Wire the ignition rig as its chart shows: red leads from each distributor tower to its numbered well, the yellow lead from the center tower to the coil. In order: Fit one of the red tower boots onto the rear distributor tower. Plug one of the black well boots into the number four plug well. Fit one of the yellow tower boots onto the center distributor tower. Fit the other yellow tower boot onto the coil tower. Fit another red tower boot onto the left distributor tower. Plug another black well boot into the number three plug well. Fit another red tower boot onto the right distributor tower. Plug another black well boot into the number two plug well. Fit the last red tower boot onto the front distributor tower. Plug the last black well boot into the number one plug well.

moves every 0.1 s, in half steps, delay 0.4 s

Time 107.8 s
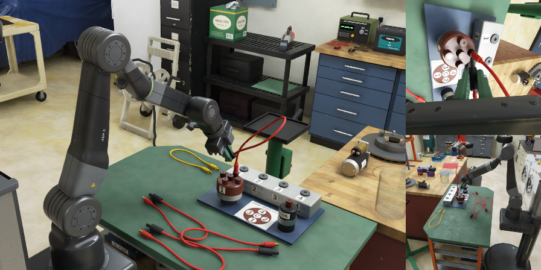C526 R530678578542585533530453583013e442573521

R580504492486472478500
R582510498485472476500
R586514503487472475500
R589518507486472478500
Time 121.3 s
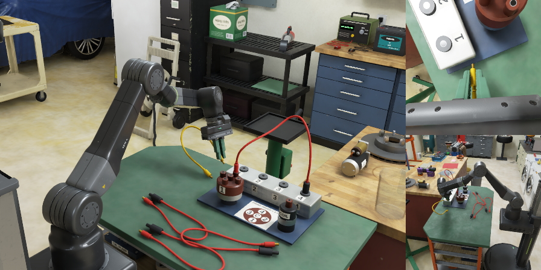C526 R524701618518595475416501445009e459605569

R501466440531508519500
R501468443531510519500
R504470448531510519500
R507472455531510519500
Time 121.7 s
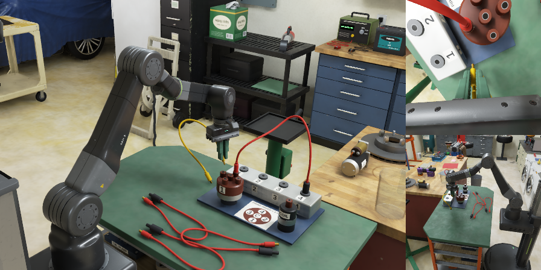C526 R524693604503600498413502451009e460592552

R511474460531508519500
R514476465532508517500
R517480468532508517500
R517490473531508515500
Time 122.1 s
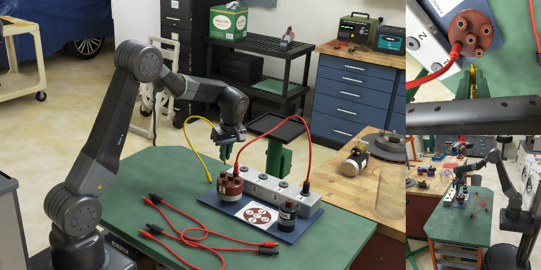C526 R525686592490597522410500457009e460585537

R516512481524506510500
R511534487516504506500
R504538495
R499530498
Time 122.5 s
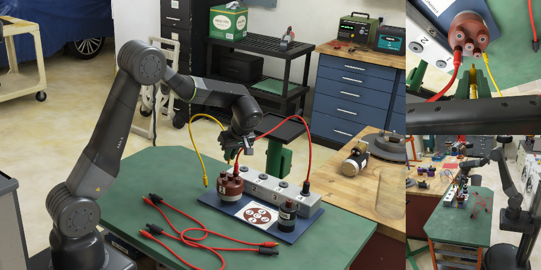C526 R528682585480587544407498463011e464583528

R496514498
R496504498
hold
hold
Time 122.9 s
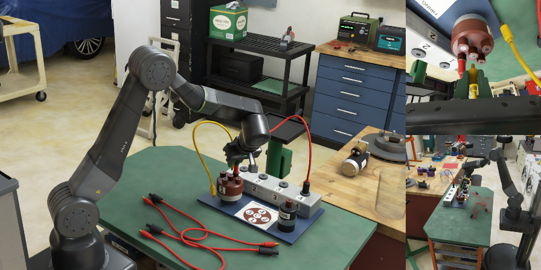C526 R531688582478580556406498466013e471586526

hold
hold
R494498502
hold
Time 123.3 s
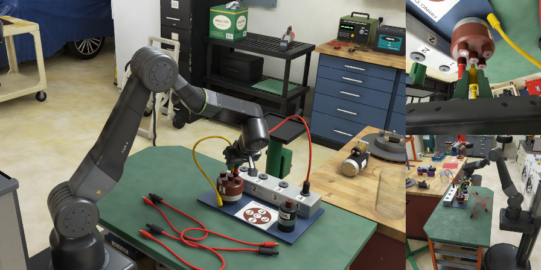C526 R531689582478580556406498466014e472586526

hold
hold
hold
R497500500502500499500
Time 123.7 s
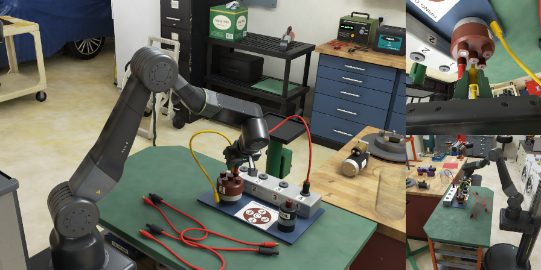C526 R531689582478580556406498466014e471586526

R494504499502500496500
R493508500501500494500
R496508501499500496500
R497508500
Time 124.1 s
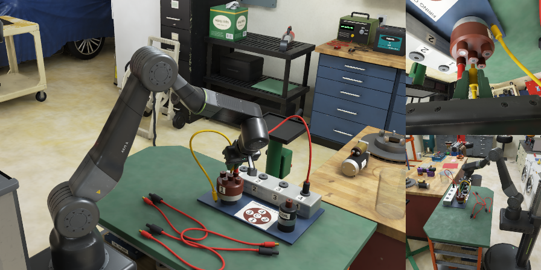C526 R530689582478580556406498466014e471586526

R497510500
R496510498
R497514500
R498516501
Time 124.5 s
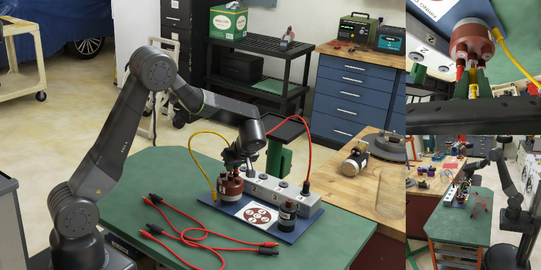C526 R530691582480580556406501466014e471586526

R498514501
R498516501
R498520501
R497522502
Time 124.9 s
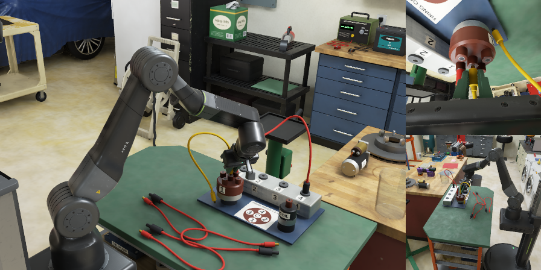C526 R530693582480580556406501466014e472587527

R497518502
hold
R497514502
R497510502
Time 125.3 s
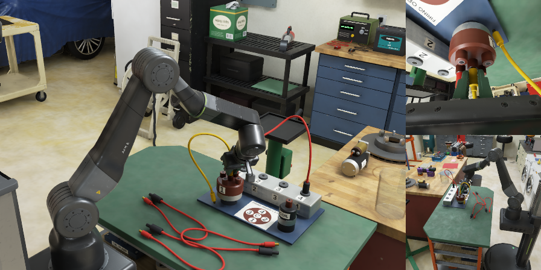C526 R530695582480580557406501466014e473587527

R497504502
R497500502
R498496501
hold
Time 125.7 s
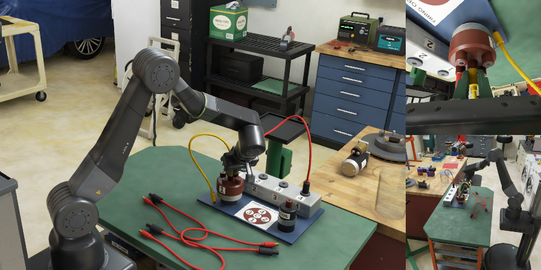C526 R530695582480580557406501466014e473588527

hold
hold
R497496500502500499511
hold
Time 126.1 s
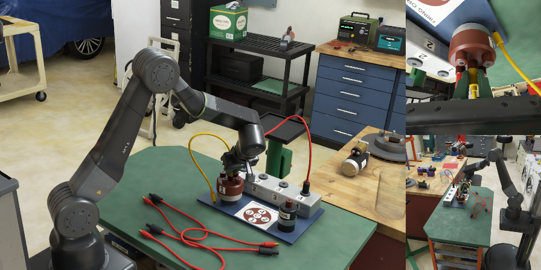C526 R530695582480581556406500466014e472587527

hold
hold
R497496500
hold
hold
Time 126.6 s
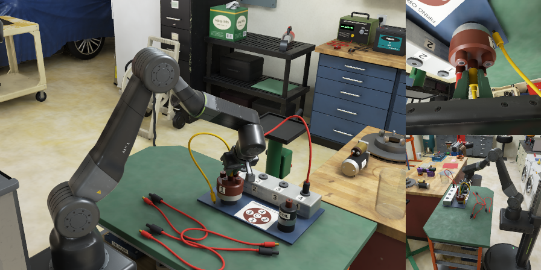C526 R530695582480581556406501466014e472587527

R500488493
R504474482
R512456472497504500500
R518444467493510497500
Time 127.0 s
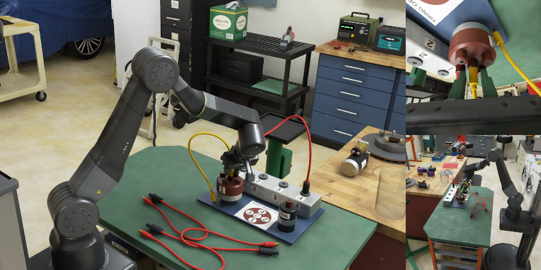C526 R530694582480580556406501466025e472587527

R527446469489522491500
R536456474485532486500
R537460483484540484500
R536458489484544482500
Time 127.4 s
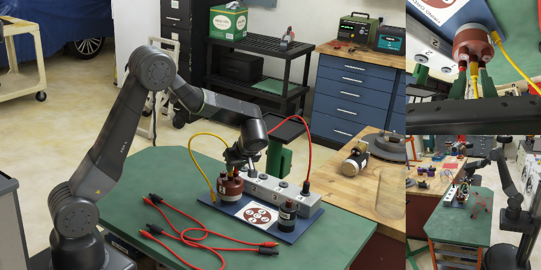C526 R532688578482581555405501468025e470585524

R530454498488546479500
R521448509490546480500
R504444529496546481500
R482440547499548481503
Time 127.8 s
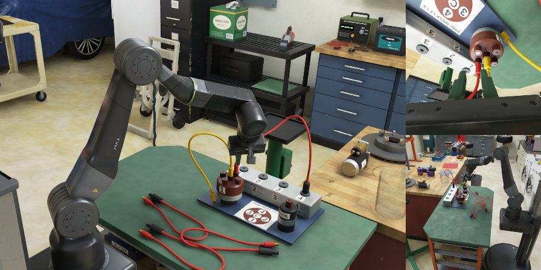C526 R540678573503588548401508491025e462580521

R452446564501546484500
R427458573503544488504
R409480568503540490500
R399500558503538490500
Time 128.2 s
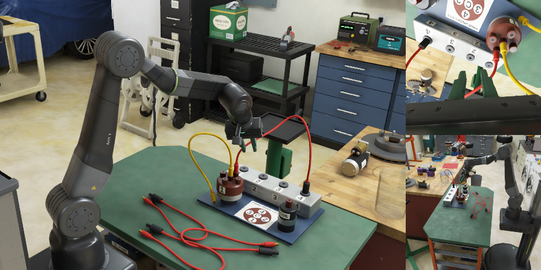C526 R542666578533587536407523528025e447575521

R394518542505536486500
R392532528506534484500
R396546513509532481500
R404560500512532479503
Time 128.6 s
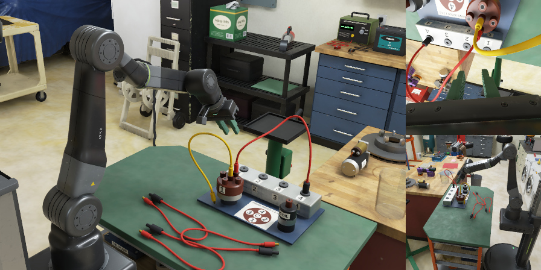C526 R527660591548584526420529552029e438572521

R422576484516532478500
R445588471521532478500
R477598458522534479500
R504604448522534482500
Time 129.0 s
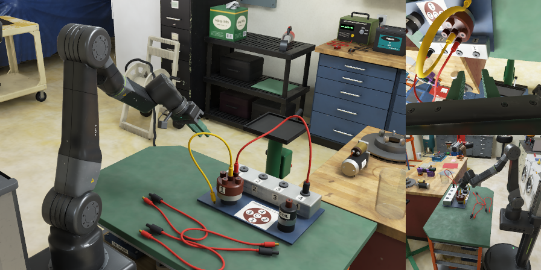C526 R505668597563576516439536571029e430572523

R525600442519532486500
R535592443517528490500
R541576454514522495500
R540560466510514497500
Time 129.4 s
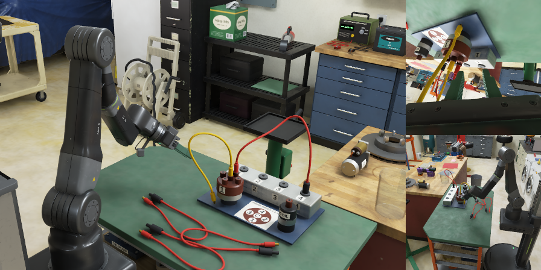C526 R495687590578562508464533587032e431575535

R535540480506508498500
R527526490
R516512498
R506502498
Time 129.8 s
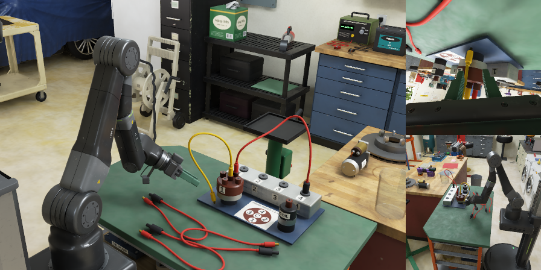C526 R502706580583556500483524596032e444586552

hold
hold
hold
R499500498
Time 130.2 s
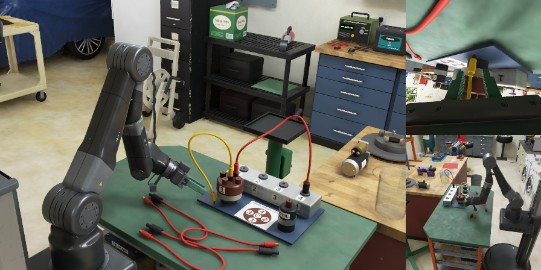C526 R508711579583556499486523596032e452591556

R503502498500498500500
R509506496500494503500
R517512493501490504500
R521516492501486504500
R524518492499488506500
R524518495
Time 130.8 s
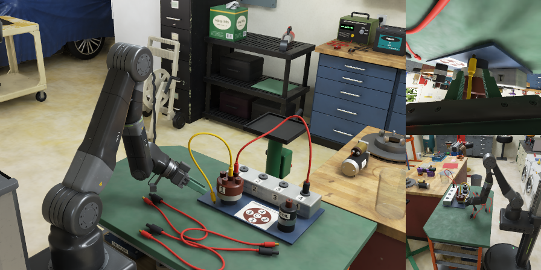C526 R508711578583556500484523596032e454591555

R522516499
R518514502500498500500
R514508499
R506504498
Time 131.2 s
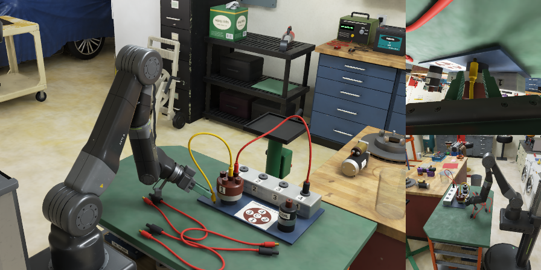C526 R512715577581559506477523595032e460592552

hold
hold
R499498498500500500468
R499498498
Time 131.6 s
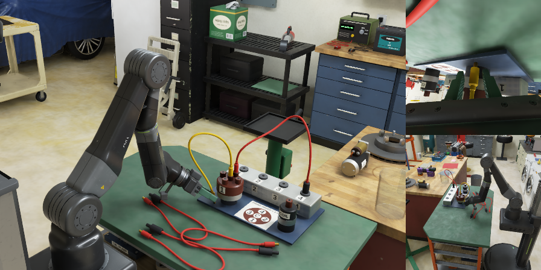C526 R517718577580559507475523594032e465595552

hold
hold
hold
hold
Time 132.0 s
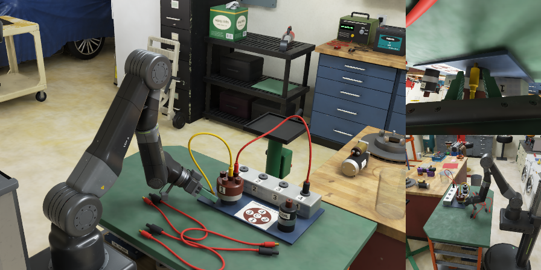C526 R517718577580559507475523594031e465595552

hold
hold
R497484500
R493470500
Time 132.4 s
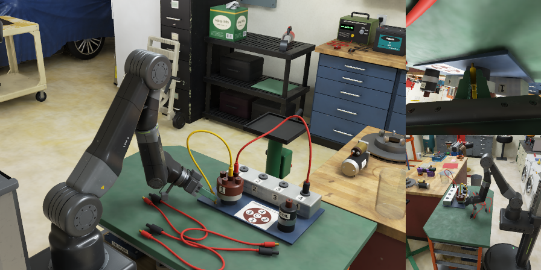C526 R517718577580559507475523594009e465595552

R475466503494498502500
R452476505488496504500
R427498505479494505500
R415518502471490508500
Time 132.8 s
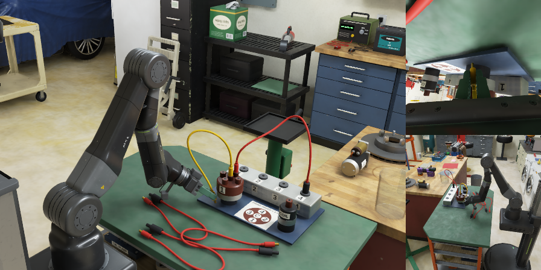C526 R517716578580559507475523594009e464594552

R423522496467490509500
R443512489465492510500
R473490487465492513500
R505468489468492518500
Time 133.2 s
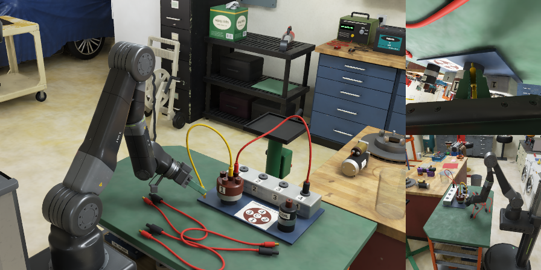C526 R505713579578563503470532590009e454589552

R536448492476490522500
R559434492484486526500
R572428490491484526500
R575430488498482524500
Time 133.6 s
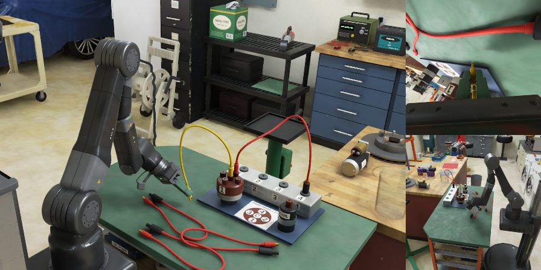C526 R496714577572569492461551577009e443589557

R576434482502478520500
R576438475504476519500
R577446470507472517500
R580456467510470517500
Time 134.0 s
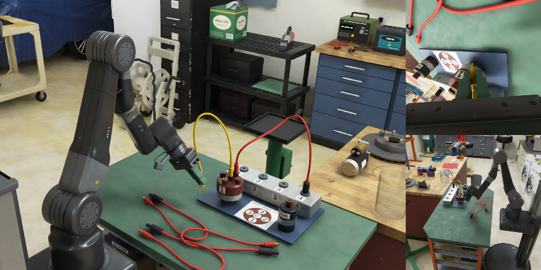C526 R509700576559580491444548567009e442580542

R581468466512468516500
R581478466512468513500
R585486468514466512500
R588490471517466513500
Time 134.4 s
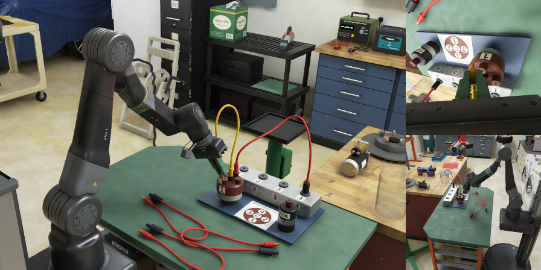C526 R525688570547588506426536557009e443575528

R586492475517468513500
R579492476517470513500
R569490475518468514500
R563488474519468513500
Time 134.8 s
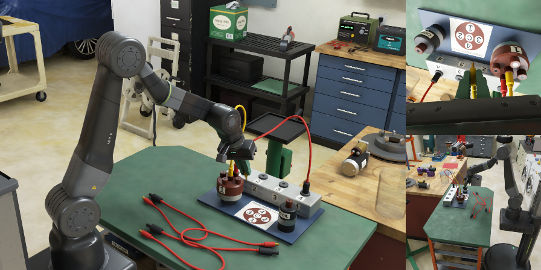C526 R544684563534591524411522540009e452576522

R557486469520470510500
R549488465521470509500
R541492461520470508500
R535500460519472506500
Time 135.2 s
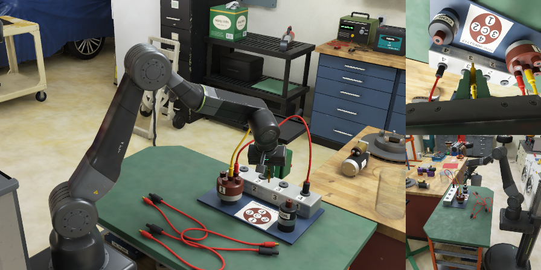C526 R560683558517589542403508521009e468583519

R525518467517478503500
R515534477513484501500
R506536488
R499528496
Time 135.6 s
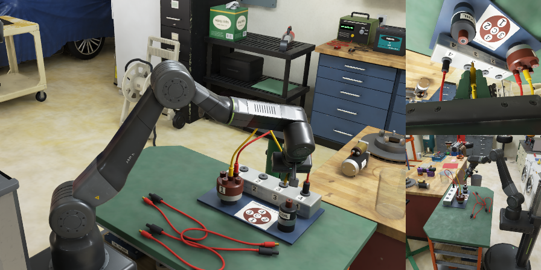C526 R571681550500583556400501499009e484592514

R494516499500500500500
hold
hold
hold
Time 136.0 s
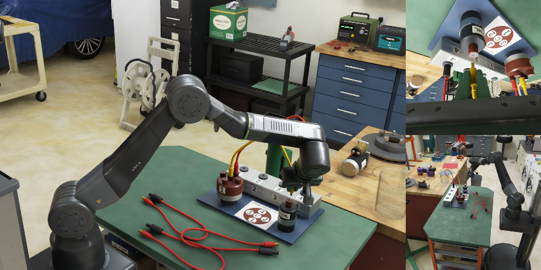C526 R575688546494578562401500489011e494600510

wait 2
R496502501
R496506501
R497508502
R497508502
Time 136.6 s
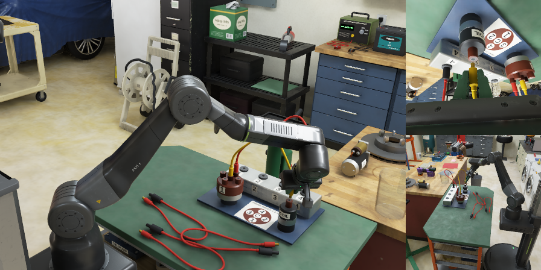C526 R574689546493578562401500489013e494600510

R496510501
R496510498
R497510500
R497512500
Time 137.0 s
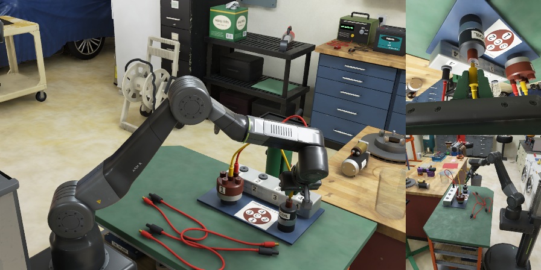C526 R574691546493578562401500489014e495601510

R497514500
R497514500
R498516501
R498520501
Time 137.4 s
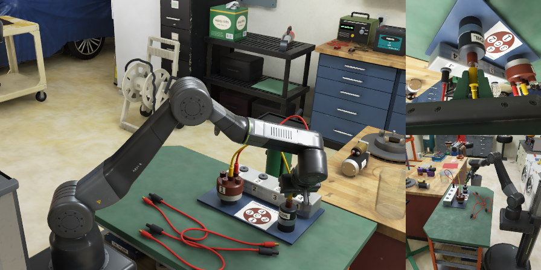C526 R574693546493578562401500489014e495601510

R498522501
hold
R498514501497500500500
R498510501
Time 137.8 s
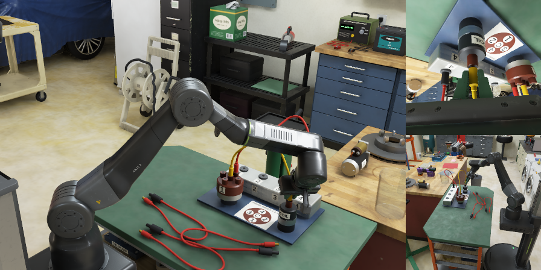C526 R574694546493578563401500489014e496602510

R498504501
R498500501
R497494500
R497492500
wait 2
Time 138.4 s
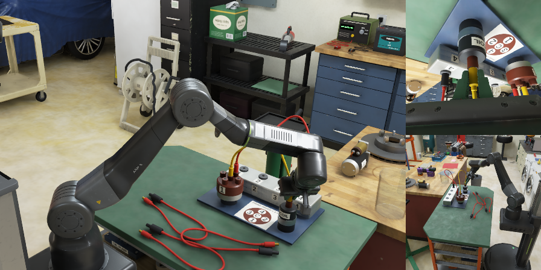C526 R574695546493578562401500489014e496602510

R496496498
hold
hold
hold
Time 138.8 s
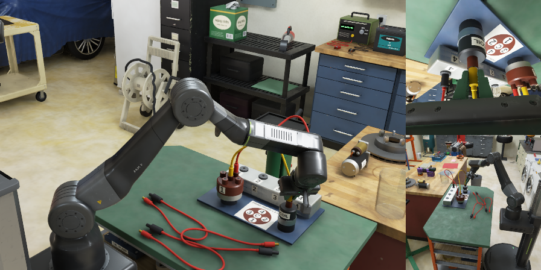C526 R574695546493579561401500489014e496602511

R497498500
hold
hold
hold
R497498500500500500511
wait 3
R498494497
R499480488
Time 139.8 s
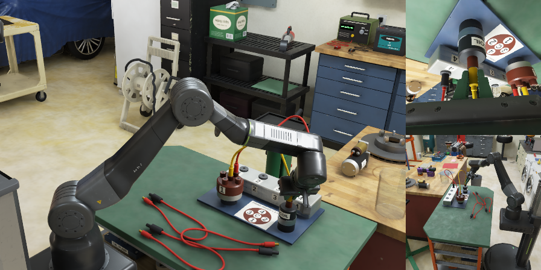C526 R574695546494579561401500489014e496602511

R499466478498502501500
R491454467496506505500
R481454460494510512500
R465476461490520520500
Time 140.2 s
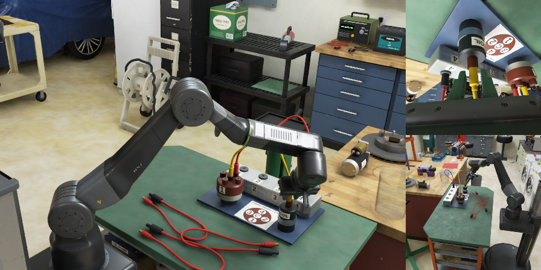C526 R574695546493579561401500489025e496602510

R449504467483528527500
R439518473481534531500
R434522476479536532500
R430524479479536532500
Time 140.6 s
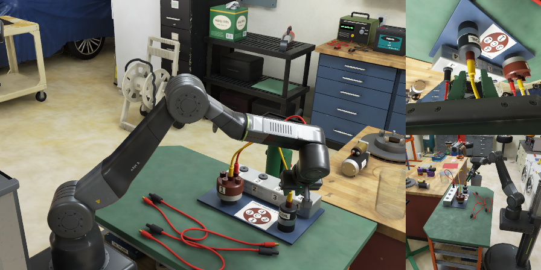C526 R573686540493580560400496493025e492598508

R427524481479534532500
R425524485480534534500
R423522489480534534500
R421522490480536534500
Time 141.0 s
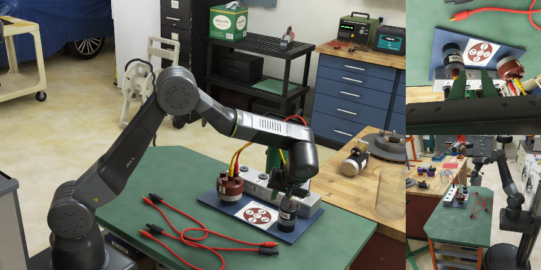C526 R561689534488585551405475519025e486593507

R420520491479536532500
R418518495480534534500
R416516496480534534500
R418518495480534534500
